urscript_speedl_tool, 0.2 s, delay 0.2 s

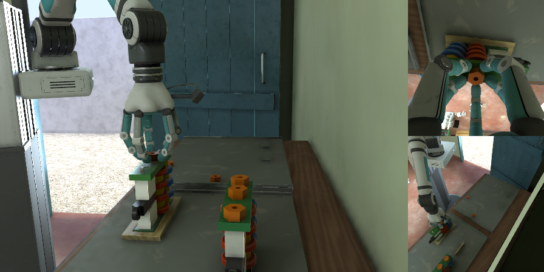R -113 204 770, 0 100 0, -83 0 -56, 34, tips 0 -25 146, 23 -8 146, 15 20 147, -15 20 146, -24 -8 146. Base. Camera 358, -1 22 98, 100 3 0

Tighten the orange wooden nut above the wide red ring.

speedl(in_tool([-0.004, -0.001, 0.000, 0.00, 0.00, -1.97]), a=5)
rq_move(199)
set_thumb([0.000, 0.000, 0.000])
set_index([0.000, 0.000, 0.000])
set_middle([0.000, 0.000, 0.000])
set_ring([0.000, 0.000, 0.000])
set_little([0.000, 0.000, 0.000])
set_base([0.000, 0.000, 0.00])
